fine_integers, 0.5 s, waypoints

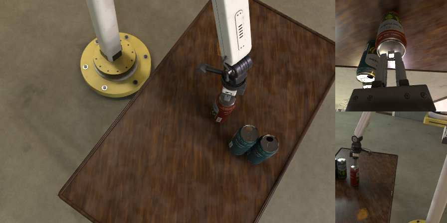R 600 27 606, 8 4 -100, -45 90 0, 13. Camera 739 -421 1539, -23 27 -94, 69 73 4
60042,2662,60552,-6997,29772,361,1275

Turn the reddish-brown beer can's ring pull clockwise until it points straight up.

60021,2665,60584,-6997,29762,359,6800
